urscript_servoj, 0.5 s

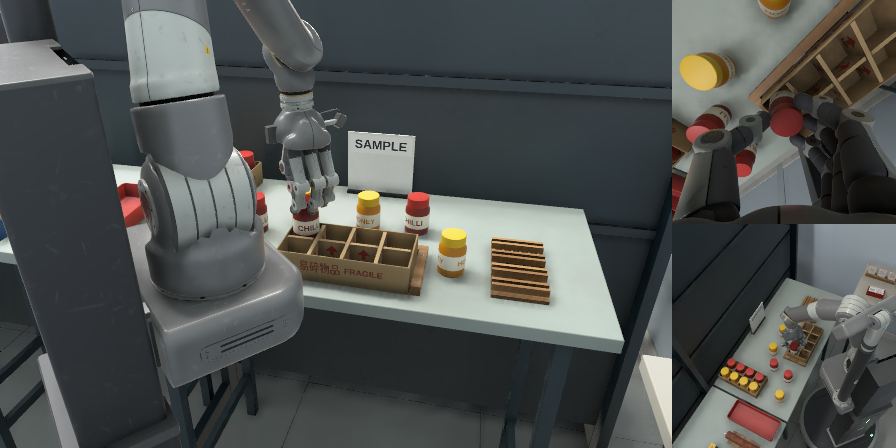R joints -88 15 -50 130 -2 52 111, 345 241 124, -1 -8 -100, -6 -100 8, 39, tips 0 -29 175, 30 20 176, 0 34 179, -30 20 176. Torso joints 765. Camera -133 -603 591, 48 74 -48, 83 -55 -1
servoj([-1.5399, 0.2561, -0.8648, 2.2675, -0.0398, 0.8990, 1.9319])
rq_move(189)
set_thumb([0.000, -0.029, 0.175])
set_index([0.030, 0.020, 0.176])
set_middle([0.000, 0.034, 0.179])
set_ring([-0.030, 0.020, 0.176])
set_torso([0.765])

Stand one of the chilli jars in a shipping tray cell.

servoj([-1.4798, 0.3293, -0.8098, 2.2905, 0.0731, 0.8080, 1.8839])
rq_move(214)
set_thumb([0.000, -0.018, 0.173])
set_index([0.030, 0.019, 0.176])
set_middle([0.000, 0.015, 0.174])
set_ring([-0.030, 0.019, 0.176])
